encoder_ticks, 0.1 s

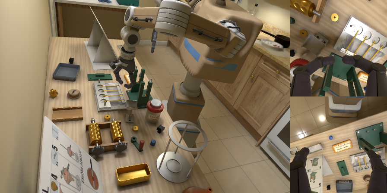R joints 123 -1 -99 110 -70 27 113, 281 -40 244, 0 0 -100, 0 100 0, 126, tips 0 -74 146, 0 73 147. L joints 111 32 -118 103 -70 13 -61, 397 264 150, 0 0 -100, 76 -64 0, 13, tips 0 15 130, 0 -15 130. Torso joints 585. Base. Camera 365 1021 671, -8 -80 -59, -98 -3 18
3448,2036,926,3299,1257,2360,3339,126,0,-74,146,0,73,147,3308,2413,705,3219,1252,2191,1350,13,0,15,130,0,-15,130,585,0,0,2048

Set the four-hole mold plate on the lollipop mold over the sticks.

3412,2069,889,3329,1269,2311,3301,108,0,-62,146,0,61,147,3307,2413,705,3218,1252,2191,1351,13,0,15,130,0,-15,130,585,0,0,2048
